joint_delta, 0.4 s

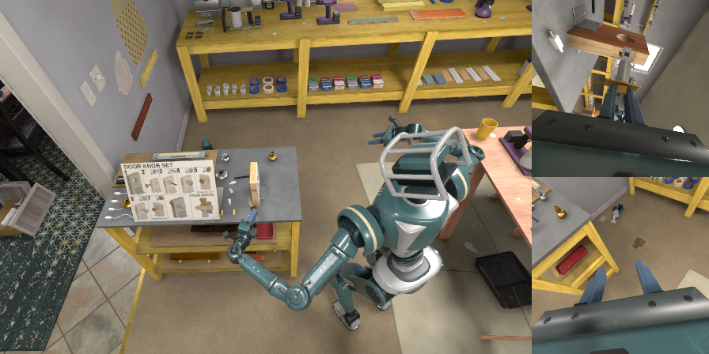R joints 34 70 -23 133 -116 64 27, 463 -238 163, 69 34 -64, 43 -90 -1, 50. L joints -35 60 39 85 -23 71 -2, 390 483 132, 67 -74 0, 0 1 100, 15. Torso joints 321. Base. Camera -277 702 1258, 57 -25 -78, -46 -88 -6

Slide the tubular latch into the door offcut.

R500501500500500500500500 L705595260336557671444485 B500500500
